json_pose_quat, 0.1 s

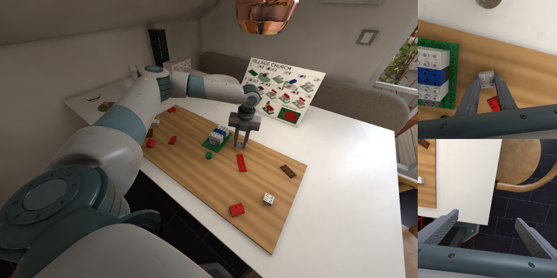R 420 -311 331, 0 0 -100, 0 -100 0, 128. L 633 268 27, 0 0 -100, 39 -92 0, 31. Base. Head 38 43. Camera 120 51 573, 57 45 -69, 62 -78 0
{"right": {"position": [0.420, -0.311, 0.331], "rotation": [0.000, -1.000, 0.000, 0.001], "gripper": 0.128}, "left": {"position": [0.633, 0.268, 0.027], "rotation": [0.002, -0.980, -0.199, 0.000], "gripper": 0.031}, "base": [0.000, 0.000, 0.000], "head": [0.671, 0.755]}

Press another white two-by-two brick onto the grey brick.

{"right": {"rotation": [0.000, -1.000, 0.000, 0.002]}, "left": {"gripper": 0.000}}
